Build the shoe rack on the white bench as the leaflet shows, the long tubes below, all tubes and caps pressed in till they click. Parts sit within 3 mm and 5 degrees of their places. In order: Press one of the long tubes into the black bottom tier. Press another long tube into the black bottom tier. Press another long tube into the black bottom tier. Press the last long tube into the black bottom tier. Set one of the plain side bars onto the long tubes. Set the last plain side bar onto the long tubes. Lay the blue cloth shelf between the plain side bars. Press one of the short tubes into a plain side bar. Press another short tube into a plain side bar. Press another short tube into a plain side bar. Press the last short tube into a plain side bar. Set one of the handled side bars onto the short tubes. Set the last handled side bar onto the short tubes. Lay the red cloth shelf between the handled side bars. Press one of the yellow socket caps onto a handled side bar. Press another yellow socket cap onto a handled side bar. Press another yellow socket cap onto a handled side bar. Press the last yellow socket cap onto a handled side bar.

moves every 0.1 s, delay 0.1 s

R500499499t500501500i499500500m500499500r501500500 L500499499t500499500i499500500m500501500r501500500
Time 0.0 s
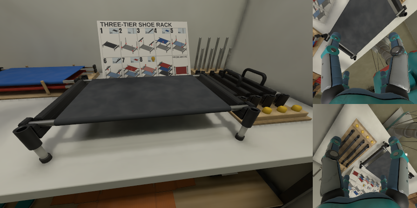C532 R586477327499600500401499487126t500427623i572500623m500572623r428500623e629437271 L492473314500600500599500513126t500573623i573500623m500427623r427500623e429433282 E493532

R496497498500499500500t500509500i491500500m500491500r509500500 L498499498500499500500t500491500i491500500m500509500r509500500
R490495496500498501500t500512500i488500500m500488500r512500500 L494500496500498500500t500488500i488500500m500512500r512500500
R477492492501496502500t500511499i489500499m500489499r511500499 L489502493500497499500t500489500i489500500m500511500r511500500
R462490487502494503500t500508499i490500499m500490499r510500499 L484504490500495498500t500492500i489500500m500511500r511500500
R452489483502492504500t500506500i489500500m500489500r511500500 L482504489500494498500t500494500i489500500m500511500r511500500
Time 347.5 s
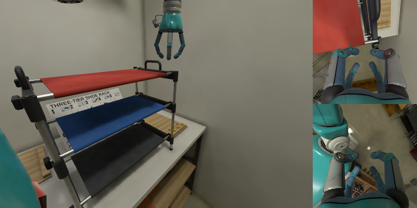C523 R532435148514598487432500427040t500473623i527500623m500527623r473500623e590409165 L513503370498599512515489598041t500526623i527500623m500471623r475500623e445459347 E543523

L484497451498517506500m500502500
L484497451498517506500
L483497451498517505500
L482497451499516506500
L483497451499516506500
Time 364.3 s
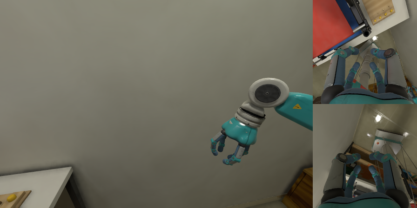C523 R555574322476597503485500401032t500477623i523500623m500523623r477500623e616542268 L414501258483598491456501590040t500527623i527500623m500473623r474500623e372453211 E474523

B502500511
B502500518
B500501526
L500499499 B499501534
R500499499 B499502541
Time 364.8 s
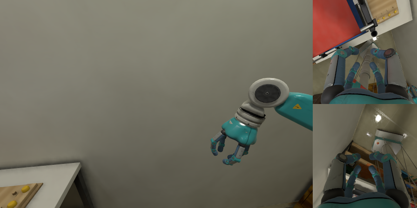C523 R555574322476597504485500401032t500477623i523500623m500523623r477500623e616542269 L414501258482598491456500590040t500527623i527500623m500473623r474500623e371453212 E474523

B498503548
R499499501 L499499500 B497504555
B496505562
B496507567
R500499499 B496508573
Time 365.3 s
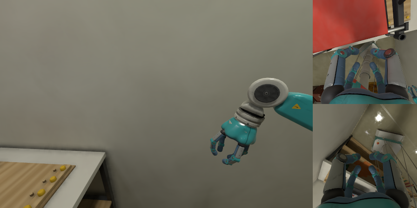C523 R555574322476597504485500401032t500477623i523500623m500523623r477500623e615542269 L414501258482598491456500590040t500527623i527500623m500473623r474500623e371453212 E474523

R499499500 B497510580
B497511585
L499499499 B497512586
R500499500 B496514587
B496516589
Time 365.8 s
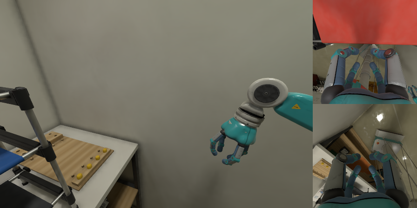C523 R555574322475597504485500401032t500477623i523500623m500523623r477500623e615542269 L413501257482598491456500590040t500527623i527500623m500473623r474500623e371453211 E474523

B496518590
B495520591
B495522589
B495524588
B495526586
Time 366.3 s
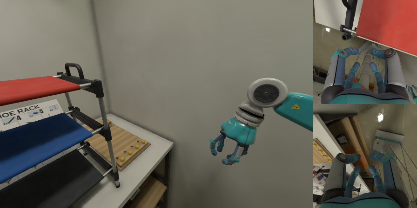C523 R555574322475597504485500401032t500477623i523500623m500523623r477500623e615542269 L413501257482598491456500590040t500527623i527500623m500473623r474500623e371453212 E474523

B494528580
B494530577
B494532575
B494535568
L499500501 B494536561
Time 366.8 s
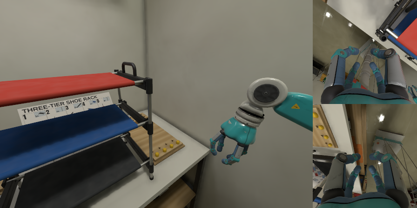C523 R555574322475597504485500401032t500477623i523500623m500523623r477500623e616542267 L413501257482598491456500590040t500527623i527500623m500473623r474500623e371453215 E474523

B494538558
B494540548
B494542539
B494543537
B494544536
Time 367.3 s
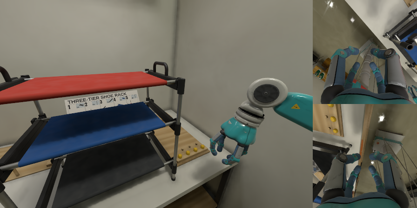C523 R555574322476597504485500401032t500477623i523500623m500523623r477500623e616542268 L413501257483598491456500590040t500527623i527500623m500473623r474500623e371453213 E474523

R500499499 L500499500 B495545532
B496546530
B498546522
R501499499
hold
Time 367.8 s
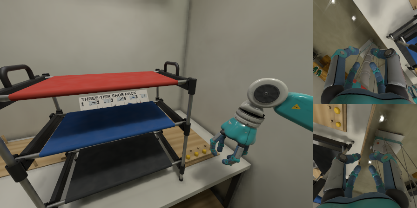C523 R555574322476597504485500401032t500477623i523500623m500523623r477500623e615542269 L413501257483598491456500590040t500527623i527500623m500473623r474500623e371453211 E474523

L501498499
L501498499
hold
hold
hold
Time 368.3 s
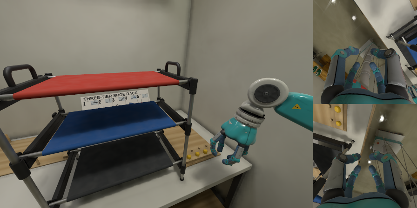C523 R555574322476597504485500401032t500477623i523500623m500523623r477500623e616542268 L413501258483598491456500590040t500527623i527500623m500473623r474500623e371453211 E474523

hold
hold
R501499499
R500500503 B500500500
R500502512499502498500
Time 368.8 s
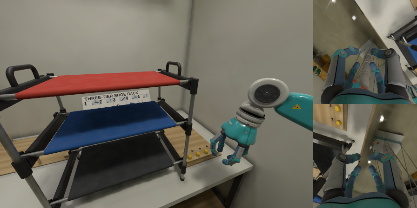C523 R555574322476597504485500401032t500477623i523500623m500523623r477500623e615542269 L414501258483598491456500590040t500527623i527500623m500473623r474500623e371453211 E474523

R499504521498503497500
R504510534496506495500 L502499503500501500500
R504513544495507494500
R502513547496507493500
R499512544498506494500 L500498495
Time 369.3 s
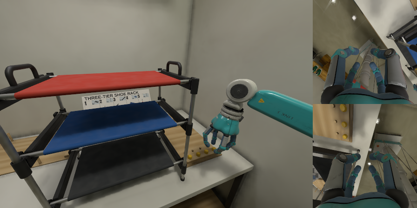C523 R556579339484599499476495403032t500477623i523500623m500523623r477500623e610541280 L414501258482598491457501590040t500527623i527500623m500473623r474500623e372453211 E474523

R498515543500506494500 L500498492
R498522541501506494500
R499532534502506494500e472499518 L499499500500499500500
R499538523502506494500e473502511
R500536511501506495500e477503507
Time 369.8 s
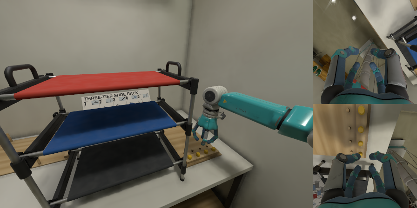C523 R556595362496600500463499407032t500477623i523500623m500523623r477500623e592538297 L413501258482598491456500590040t500527623i527500623m500473623r474500623e371453211 E474523

R501531504500505496500
R501523501
R500515500500501498500
R500506499
R500501499
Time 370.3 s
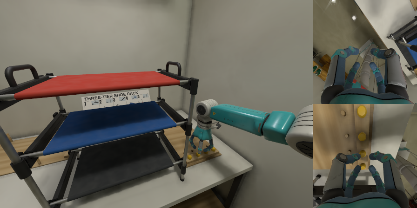C523 R556607364500600500458500409032t500477623i523500623m500523623r477500623e586538299 L413501257482598491456500590040t500527623i527500623m500473623r474500623e371453211 E474523

hold
R500499499
hold
hold
R500502500
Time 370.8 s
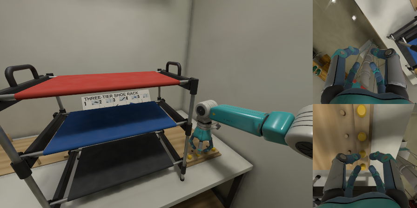C523 R556607364500600500458500409032t500477623i523500623m500523623r477500623e586538299 L413501258482598491456500590040t500527623i527500623m500473623r474500623e371453211 E474523

R499506502
R498511503500500501500
R499515502
R500515501e494497506
R500513500
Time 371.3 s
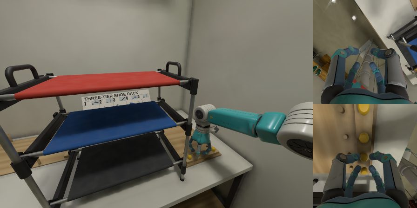C523 R555614365499600500458499409032t500477623i523500623m500523623r477500623e582537302 L413501258482598491456500590040t500527623i527500623m500473623r474500623e371453211 E474523

R501509500
R500505499
hold
R500500499
L501499499
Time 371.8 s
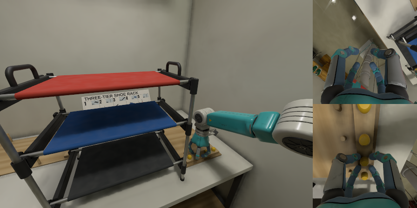C523 R555617365499600500458500409032t500477623i523500623m500523623r477500623e580537302 L413501258482598491456500590040t500527623i527500623m500473623r474500623e371453211 E474523

Rt500500501r500500501
Rt500503501i497500501m500497501r503500501
Rt500511500i489500500m500489500r511500500
Rt500511500i488500500m500488500r511500500
Rt500517491i476500487m500476487r525500487
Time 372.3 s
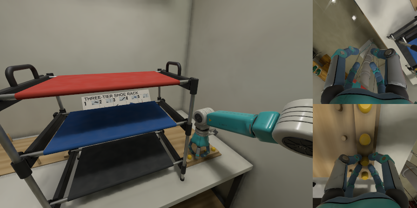C523 R555617366499600500458500409021t500483624i518500624m500518624r483500624e580537302 L413501257482598491456500590040t500527623i527500623m500473623r474500623e371453211 E474523

Rt500529477i461500464m500462465r538500465
Rt500534468i456500450m500459452r541500453
Ri457500452m500461456r539500456
Rt500535466i456500447m500460453r540500453
Ri456500446
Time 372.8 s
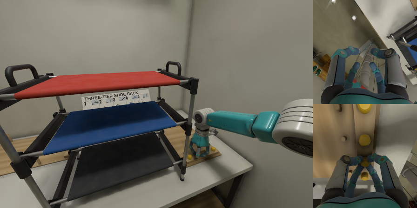C523 R555617365500600500458500409012t500486622i515500622m500512621r489500620e580537302 L413501257482598491456500590040t500527623i527500623m500473623r474500623e371453211 E474523

Rt500535466m500460453
hold
R500498499
R500493499
R500485499
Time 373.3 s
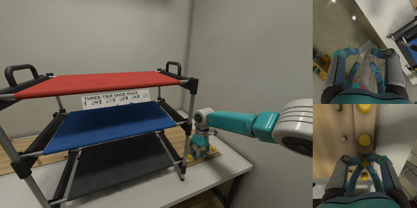C523 R555617365500600500458500409012t500486622i515500622m500512621r489500620e580537302 L413501257482598491456500590040t500527623i527500623m500473623r474500623e371453211 E474523

R501476500500497500500
R501469501500494500500
R501465502500489499500
R501463503500484499500
R501461505500482500500i456499445m501460453r540499454
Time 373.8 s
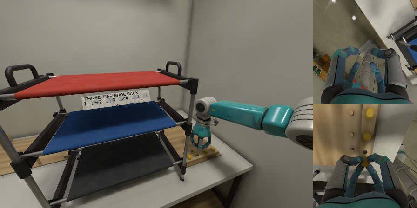C523 R555600366501600500473500404012t500486622i515500622m500512621r489500620e589534303 L413501257482598491456500590040t500527623i527500623m500473623r474500623e371453211 E474523

R501461506500482500500
R501461507501482499500
R501461507501482499500
R501462508501483500500i456499445m501460454r540499455e505487509
R501462509501482500500
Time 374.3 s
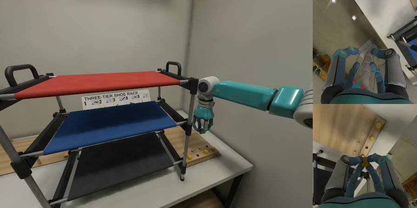C523 R556579370502600502508502400012t500486622i515500622m500512621r489500620e594527308 L413501257482598491456500590040t500527623i527500623m500473623r474500623e371453211 E474523

R501462510501482499500
R501462510501483499500i456499444m501460454r540499455
R501462510502483499500t501535466i456499444m501460454r540499455
R501463511502482499500t501535466i456499444m501460454r540499455
R501463511502482499500i456499443m501460454r540499455
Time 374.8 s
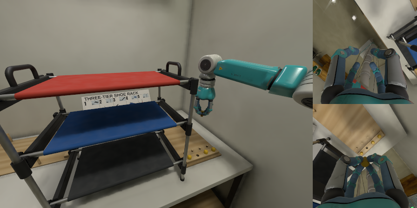C523 R556561375502600505537504407012t500486622i515500622m500512621r489500620e596518313 L413501257482598491456500590040t500527623i527500623m500473623r474500623e371453211 E474523

R501463511502482499500i456499443m501460454r540499455
R501463512502483499500i456499443m502460454r540499455
R501463512503483499500i456499443m502460455r540499456e498482509
R501463512503482499500i456499443m502460455r540499456e498482508
R502463512503482499500t501535465i456499443m502460455r540498456e497481509
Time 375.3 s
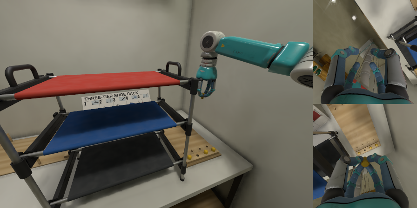C523 R556541381502599511566507425012t500486622i515500622m500512621r489500620e596507319 L413501257482598491456500590040t500527623i527500623m500473623r474500623e371453211 E474523

R502463513503483499500t501535465i456499442m502460455r540498456
R501463513503483499500t501535465i456499442m502460455r540498456
R501464513503482498500i456499442m502460455r540498456
R502464513503482498500t501535466i456499443m502460456r540498457
R501464513503483498500t501535466i456499442m502460456r540498457
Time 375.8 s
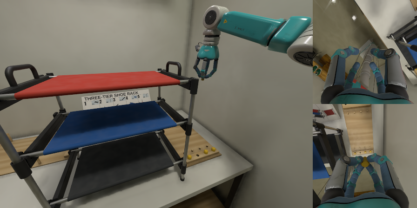C523 R557522389500599517588508452012t500486621i515500622m500512621r489500620e594495323 L413501257482598491456500590040t500527623i527500623m500473623r474500623e371453211 E474523

R501464514504483498500t501535466i456499442m502460456r540498457
R502463514504482498500t501535466i456499442m502460456r540498457
R502465514503483499500t501535466i456499442m502460456r540498458
R501470512503485499500t501535465i456499441m502460456r539498457
R500477508503489499500t501535465i456499441m502460456r539498457
